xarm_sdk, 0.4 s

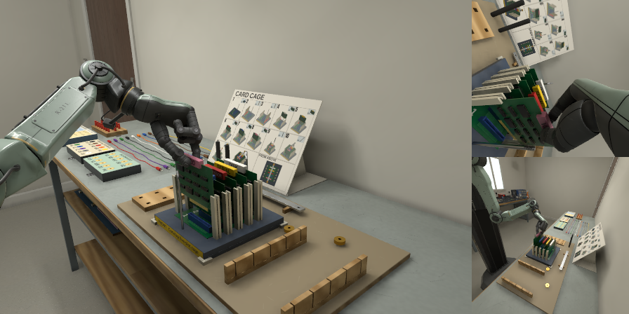R 526 112 201, 13 -64 -76, 99 8 11, 0, tips 20 42 149, 22 68 151, 8 55 76, -13 52 67. Base. Camera 236 -585 447, 48 82 -32, 86 -51 -4
arm.set_servo_cartesian([526.4, 112.4, 200.8, 171.9, 40.2, 89.4])
arm.set_gripper_position(0)
arm.move_thumb(19.9, 42.4, 148.6)
arm.move_index(22.3, 67.6, 150.7)
arm.move_middle(8.2, 54.6, 75.8)
arm.move_ring(-13.5, 52.2, 67.3)
base.move(0.0, 0.0, 0.0)

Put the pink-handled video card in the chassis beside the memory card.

arm.set_servo_cartesian([526.8, 112.4, 163.9, 171.9, 40.3, 89.3])
arm.move_thumb(23.9, 58.4, 143.6)
arm.move_index(24.1, 50.6, 144.5)
arm.move_middle(8.2, 53.8, 76.3)
arm.move_ring(-13.5, 52.3, 67.3)
base.move(-0.1, 0.0, 0.0)
